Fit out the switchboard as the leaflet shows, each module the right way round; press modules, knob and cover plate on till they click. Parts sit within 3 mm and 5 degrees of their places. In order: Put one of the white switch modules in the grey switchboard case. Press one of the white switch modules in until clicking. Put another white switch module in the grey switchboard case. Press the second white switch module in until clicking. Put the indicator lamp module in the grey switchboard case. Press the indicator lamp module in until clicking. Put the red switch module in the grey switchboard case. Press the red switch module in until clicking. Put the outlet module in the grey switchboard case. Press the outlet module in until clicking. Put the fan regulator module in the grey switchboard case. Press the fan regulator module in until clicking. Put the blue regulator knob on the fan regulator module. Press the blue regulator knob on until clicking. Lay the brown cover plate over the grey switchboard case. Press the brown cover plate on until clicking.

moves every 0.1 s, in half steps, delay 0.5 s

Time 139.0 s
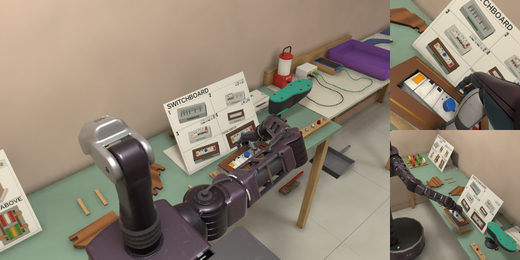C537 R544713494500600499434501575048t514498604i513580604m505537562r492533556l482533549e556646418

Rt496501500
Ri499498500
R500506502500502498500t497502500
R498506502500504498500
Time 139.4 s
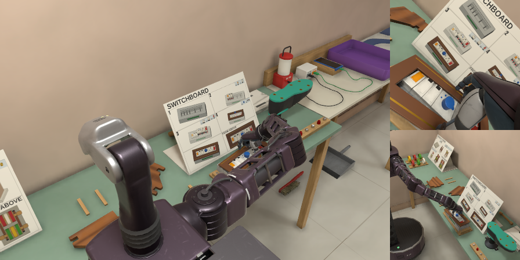C537 R544714495500600498434502575049t514497603i513582605m505537562r492533556l482533549e555646419

R498506502500506500500t498502500i499498500
R498506502500508500500i499498500
R498506502500510500500
R500506500500510500500t501503501
R500506500500508500500
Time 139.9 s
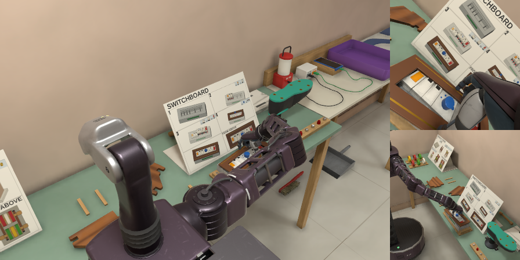C537 R544714495501600498435502576049t512497603i513581604m505537562r492533556l482533549e556646418

R500506498498508498500t503503501
R500506498500508498500
R500506498500508500500t504503500
hold
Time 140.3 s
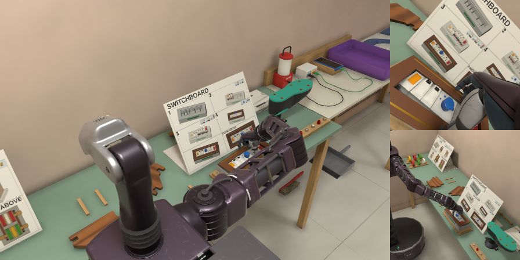C537 R544714495500600498439501579049t510497603i513581604m505537562r492533556l482533549e556646418

R500506498500504500500i498497500
Rt503503500
hold
hold
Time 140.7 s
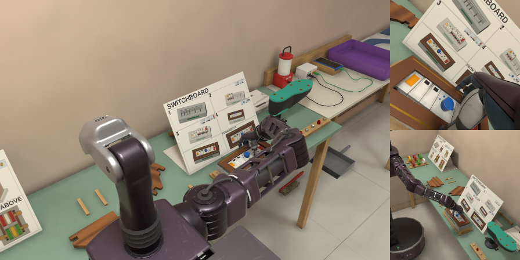C537 R544714495501600498443502582049t509497603i513581604m505537562r492533556l482533549e557645417

R498506498500504500500i499496501
R498506500500506500500i499495501
R498506500500508500500
R498506498500508500500t503502501
R498506498500506500500
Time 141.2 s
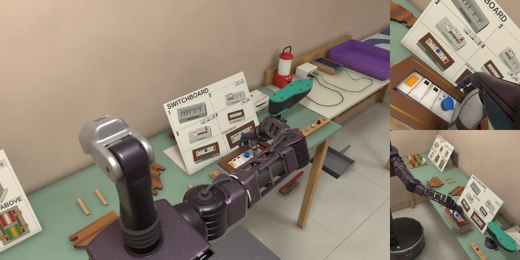C537 R544714495500600498444502583048t510499603i513582604m505537562r492533556l482533549e557645417

R500502498500504500500t501499501
R499496496500504500500t500498500i500501500
Ri501503500
R496498497500502500500
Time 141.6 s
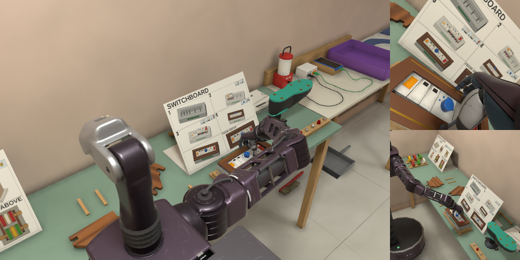C537 R544714495500600498447502585046t511500603i512581604m505537562r492533556l482533549e558645416

Rt500499500
hold
hold
R495498493502494500500
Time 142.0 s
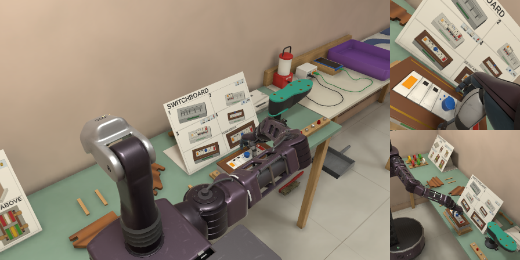C537 R544715495500600498450502587046t512499604i512578605m505537562r492533556l482533549e558645416

R494502489504490501500
R496508489504490501500
R497514491502494498500
R497518493
R499522496
R501524496t502500500i501500500
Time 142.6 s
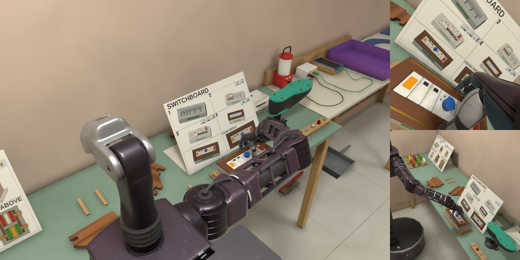C537 R544715495500600498449501586048t512498604i513580605m505537562r492533556l482533549e558645415

R501522496
Rt502500500
Ri501499500
R499520496t503497501i501502501
